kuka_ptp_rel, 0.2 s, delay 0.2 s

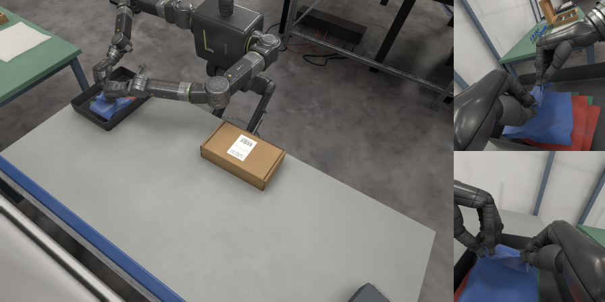R joints 97 89 -105 126 19 -34 101, 500 -337 940, 49 33 -80, 86 -29 41, 0, tips 16 47 124, 23 53 127, 2 46 125, -12 47 122, -27 49 109. L joints 91 -3 -89 64 104 -32 -1, 510 -262 942, -12 -43 -90, -45 83 -33, 0, tips 13 -38 125, 22 -51 126, 5 -52 126, -12 -47 122, -28 -49 109. Torso joints 233. Base. Camera 1081 671 1883, -51 -31 -80, -55 83 3

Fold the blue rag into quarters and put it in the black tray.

R: PTP_REL {A1 -0.94, A2 0.61, A3 -0.54, A4 0.66, A5 -3.40, A6 0.38, A7 2.52}
L: PTP_REL {A1 0.16, A2 0.35, A3 -0.94, A4 1.45, A5 -1.30, A6 0.87, A7 0.91}
